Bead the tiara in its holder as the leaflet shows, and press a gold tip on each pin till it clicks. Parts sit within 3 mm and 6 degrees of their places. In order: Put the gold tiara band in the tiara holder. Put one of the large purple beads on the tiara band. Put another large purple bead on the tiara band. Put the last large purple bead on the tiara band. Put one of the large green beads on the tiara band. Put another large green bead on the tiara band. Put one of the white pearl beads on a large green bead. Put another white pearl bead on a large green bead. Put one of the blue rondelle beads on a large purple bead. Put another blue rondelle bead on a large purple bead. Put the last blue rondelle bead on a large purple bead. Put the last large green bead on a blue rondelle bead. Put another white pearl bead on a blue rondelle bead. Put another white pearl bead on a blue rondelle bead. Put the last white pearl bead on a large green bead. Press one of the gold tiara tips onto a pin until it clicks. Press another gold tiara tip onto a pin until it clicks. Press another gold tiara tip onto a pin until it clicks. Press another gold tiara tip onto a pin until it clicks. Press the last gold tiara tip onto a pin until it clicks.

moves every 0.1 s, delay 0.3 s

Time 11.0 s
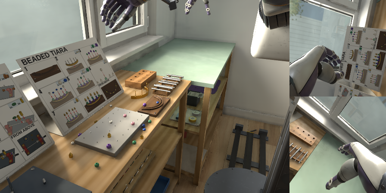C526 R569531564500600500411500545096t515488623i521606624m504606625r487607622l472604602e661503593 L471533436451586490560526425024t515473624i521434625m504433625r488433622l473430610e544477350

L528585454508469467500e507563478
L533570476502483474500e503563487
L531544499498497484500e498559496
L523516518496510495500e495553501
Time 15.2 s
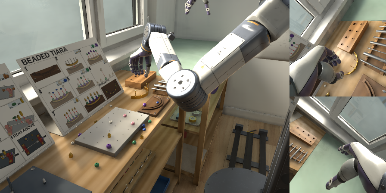C526 R568531564500600500411500545096t515488623i521606624m504606625r487607622l472604602e661503593 L496592491501600500556499417024t515473624i521434625m504433625r488433622l473430610e529569395

hold
hold
hold
L501505500
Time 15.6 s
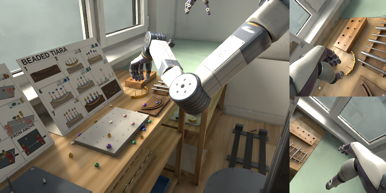C526 R568531564500600500411500545096t515488623i521606624m504606625r487607622l472604602e661503593 L496596492500600500556500417024t515473624i521434625m504433625r488433622l473430610e530570394

L503512500
L503522500
L503528500
L501531500
L501531500
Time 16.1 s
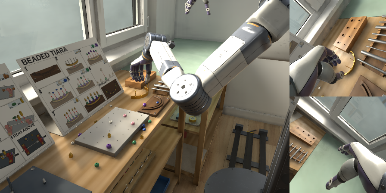C526 R568531564500600500411500545096t515488623i521606624m504606625r487607622l472604602e661503593 L497598492500600500556500417024t515473624i521434625m504433625r488433622l473430610e531571394

L500526500
L500519500
L500510500
hold
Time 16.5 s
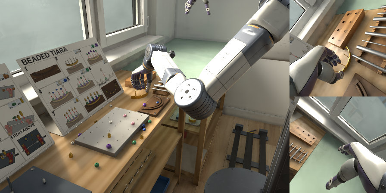C526 R568531564500600500411500545096t515488623i521606624m504606625r487607622l472604602e661503593 L497611492500600500556500417024t515473624i521434625m504433625r488433622l473430610e535575393

hold
Lt500495500i500504500m500504500r500505500l500505500
hold
Lt500495500i500504500m500504500r500505500l500505500
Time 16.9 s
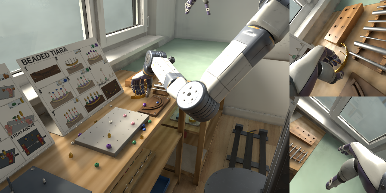C526 R568531564500600500411500545096t515488623i521606624m504606625r487607622l472604602e661503593 L497615492500600500556500417024t515473624i521434625m504433625r488433622l473430610e536576393

Lt500496500i500504500m500504500r500505500l500506500
Lt500496500i500504500m500504500r500505500l500506500
Lt500496500i500504500m500504500r500505500l500506500
Lt500496500i500504500m500504500r500506500l500506500
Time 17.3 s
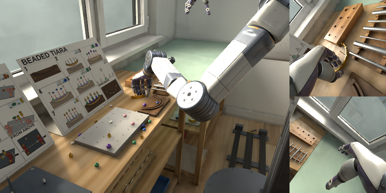C526 R568531564500600500411500545096t515488623i521606624m504606625r487607622l472604602e661503593 L497615492500600500556500417016t515468624i521437625m504437625r488437622l473435610e536576393

Lt500496500i500504500m500504500r500505500l500506500
Lt500495500i500504500m500505500r500506500
Lt500500499i500499500m500505500
Li500499500m500505500
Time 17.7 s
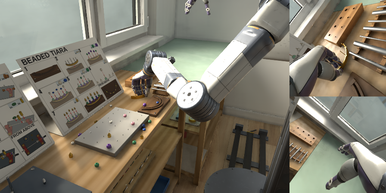C526 R568531564500600500411500545096t515488623i521606624m504606625r487607622l472604602e661503593 L497615492500600500556500417007t515464624i521442625m504442625r487443622l472442610e536576393

Lt500495499i500503499m500499500l500502500
Lt500491498i500506498m500499499
hold
Li500504499r500501499
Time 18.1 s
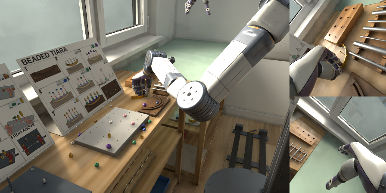C526 R568531564500600500411500545096t515488623i521606624m504606625r487607622l472604602e661503593 L497615492500600500556500417003t515463624i521442626m504448625r487449622l473447610e536576393

Lr500502499
hold
hold
L500494501
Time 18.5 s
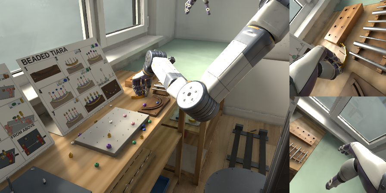C526 R568531564500600500411500545096t515488623i521606624m504606625r487607622l472604602e661503593 L497615492500600500556500417001t516462625i521444625m504447624r487449622l473448610e536576393

L500487500
L500476500
L502470496
L508473483
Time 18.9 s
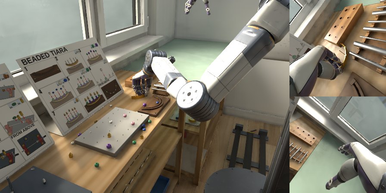C526 R568531564500600500411500545096t515488623i521606624m504606625r487607622l472604602e661503593 L498613492500600500556500417001t516461624i521444626m504446624r487449622l473448610e535575393

L515481468e502490467
L521492458e508489456
L522496455
L522500456
